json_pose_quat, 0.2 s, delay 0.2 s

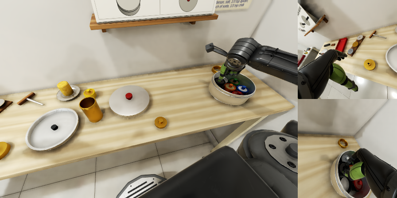R 348 -552 76, 3 -5 -100, 42 -90 6, 2, tips 16 35 124, 16 59 125, 6 45 63, -10 43 56, -22 41 51. L 383 424 196, 3 1 -100, -89 -46 -3, 96, tips 15 12 123, 21 -106 124, 4 -106 125, -13 -107 122, -28 -104 102. Base. Camera 90 -35 451, 59 -29 -75, -44 -90 0
{"right": {"position": [0.348, -0.552, 0.076], "rotation": [0.029, 0.976, 0.217, 0.011], "gripper": 0.002, "thumb": [0.016, 0.035, 0.124], "index": [0.016, 0.059, 0.125], "middle": [0.006, 0.045, 0.063], "ring": [-0.010, 0.043, 0.056], "little": [-0.022, 0.041, 0.051]}, "left": {"position": [0.383, 0.424, 0.196], "rotation": [0.013, -0.854, 0.520, -0.011], "gripper": 0.096, "thumb": [0.015, 0.012, 0.123], "index": [0.021, -0.106, 0.124], "middle": [0.004, -0.106, 0.125], "ring": [-0.013, -0.107, 0.122], "little": [-0.028, -0.104, 0.102]}, "base": [0.000, 0.000, 0.000]}

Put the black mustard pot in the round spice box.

{"right": {"position": [0.348, -0.552, 0.060], "rotation": [0.029, 0.976, 0.216, 0.011], "gripper": 0.000, "thumb": [0.018, 0.048, 0.120], "index": [0.018, 0.047, 0.121], "middle": [0.006, 0.045, 0.062], "ring": [-0.010, 0.042, 0.056], "little": [-0.021, 0.041, 0.051]}}
